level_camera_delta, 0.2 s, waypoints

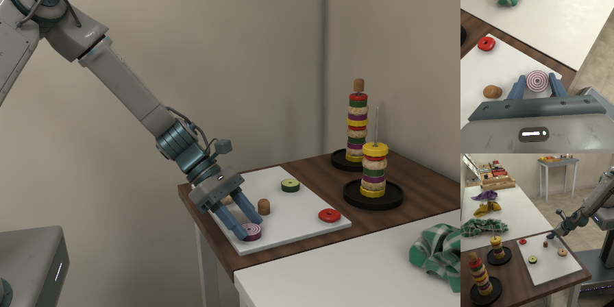R 7 462 787, 60 70 -38, -53 -1 -85, 49. Camera 494, -2 36 93, 100 6 0

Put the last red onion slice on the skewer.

R500500500501500499498
